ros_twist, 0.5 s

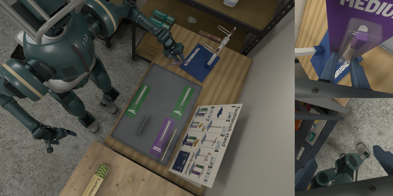R 165 -310 756, 26 19 -94, -45 -84 -30, 110. L 418 460 959, 63 21 -75, -66 -36 -66, 25. Base. Camera 596 -206 2002, -16 31 -94, 78 62 7

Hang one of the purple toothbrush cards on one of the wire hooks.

right_twist: {linear: {x: 0.000, y: 0.000, z: 0.000}, angular: {x: 0.00, y: 0.00, z: 0.00}}
right_gripper: {position: 0.110}
left_twist: {linear: {x: -0.002, y: 0.055, z: 0.028}, angular: {x: -0.90, y: -0.15, z: 0.82}}
left_gripper: {position: 0.023}
cmd_vel: {linear: {x: 0.000, y: 0.000}, angular: {z: 0.000}}
